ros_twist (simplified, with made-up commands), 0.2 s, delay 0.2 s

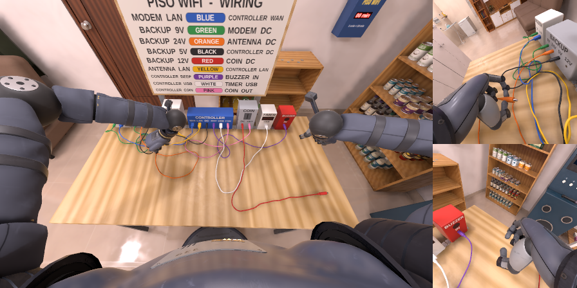R 449 -420 157, 34 4 -94, 10 -99 0, 12, tips 17 28 106, 18 66 108, 7 43 74, -10 40 66, -22 39 60. L 524 203 79, 19 2 -98, 14 -99 0, 0, tips 16 -36 106, 26 -54 107, 6 -45 62, -10 -43 56, -22 -42 51. Base. Head -6 54. Camera 123 -8 618, 58 -6 -81, -11 -99 0

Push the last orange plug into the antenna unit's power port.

right_twist: {linear: {x: 0.000, y: 0.000, z: 0.000}, angular: {x: 0.00, y: 0.00, z: 0.00}}
right_gripper: {position: 0.012}
right_thumb: {thumb_x: 0.000, thumb_y: 0.000, thumb_z: 0.000}
right_index: {index_x: 0.000, index_y: 0.000, index_z: 0.000}
right_middle: {middle_x: 0.000, middle_y: 0.000, middle_z: 0.000}
right_ring: {ring_x: 0.000, ring_y: 0.000, ring_z: 0.000}
right_little: {little_x: 0.000, little_y: 0.000, little_z: 0.000}
left_twist: {linear: {x: 0.106, y: -0.023, z: -0.018}, angular: {x: -0.44, y: -0.07, z: -0.29}}
left_gripper: {position: 0.000}
left_thumb: {thumb_x: 0.000, thumb_y: 0.000, thumb_z: 0.000}
left_index: {index_x: 0.000, index_y: 0.000, index_z: 0.000}
left_middle: {middle_x: 0.000, middle_y: 0.000, middle_z: 0.000}
left_ring: {ring_x: 0.000, ring_y: 0.000, ring_z: 0.000}
left_little: {little_x: 0.000, little_y: 0.000, little_z: 0.000}
cmd_vel: {linear: {x: 0.000, y: 0.000}, angular: {z: 0.00}}
head: {pan: 0.00, tilt: 0.00}
